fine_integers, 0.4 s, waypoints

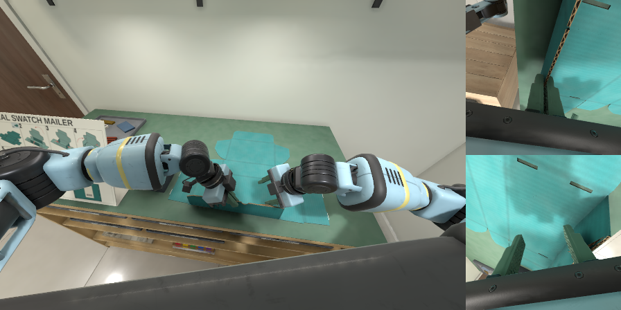R 392 -150 954, 35 34 -87, -89 -18 -43, 59. L 369 -42 953, -15 -45 -88, 96 -29 -1, 3. Base. Head -7 46. Camera 134 -9 1410, 69 -8 -72, -12 -99 0
39221,-15038,95400,-20878,16096,-1059,5930,36885,-4241,95251,22467,16764,-5720,258,0,0,0,-1193,7989

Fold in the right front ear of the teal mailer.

40269,-17131,98944,-21198,15667,-792,5982,36919,-5286,94754,22563,16783,-5721,0,-7,1,0,-1195,7989
